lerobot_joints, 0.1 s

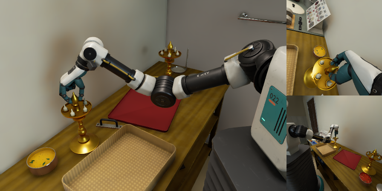R joints 50 28 77 33 -91 -14, 611 -415 253, -1 0 -100, 99 17 -1, 23, tips 15 28 124, 24 65 125, 6 65 125, -9 40 62, -21 39 56. Torso joints 361. Base. Camera 420 342 728, -10 -84 -54, -99 13 -2
{"j1.pos": 50.1, "j2.pos": 27.9, "j3.pos": 77.2, "j4.pos": 32.9, "j5.pos": -91.4, "j6.pos": -14.0, "grip.pos": 24, "thumb_x.pos": 15.1, "thumb_y.pos": 27.5, "thumb_z.pos": 124.1, "index_x.pos": 23.6, "index_y.pos": 64.9, "index_z.pos": 125.2, "middle_x.pos": 6.4, "middle_y.pos": 65.5, "middle_z.pos": 125.0, "ring_x.pos": -9.4, "ring_y.pos": 40.1, "ring_z.pos": 61.9, "little_x.pos": -21.1, "little_y.pos": 39.4, "little_z.pos": 55.9, "t1.pos": 361.1, "forward.pos": 0.0, "left.pos": 0.0, "turn_left.pos": 0.0}

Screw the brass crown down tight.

{"j1.pos": 47.9, "j2.pos": 20.6, "j3.pos": 80.8, "j4.pos": 7.0, "j5.pos": -91.7, "j6.pos": 14.2, "grip.pos": 7, "thumb_x.pos": 17.1, "thumb_y.pos": 46.5, "thumb_z.pos": 118.1, "index_x.pos": 22.6, "index_y.pos": 54.9, "index_z.pos": 122.2, "middle_x.pos": 5.4, "middle_y.pos": 55.5, "middle_z.pos": 121.0, "ring_x.pos": -9.4, "ring_y.pos": 40.1, "ring_z.pos": 58.9, "little_x.pos": -20.1, "little_y.pos": 40.4, "little_z.pos": 53.9, "t1.pos": 361.1, "forward.pos": 0.0, "left.pos": -0.1, "turn_left.pos": 0.0}
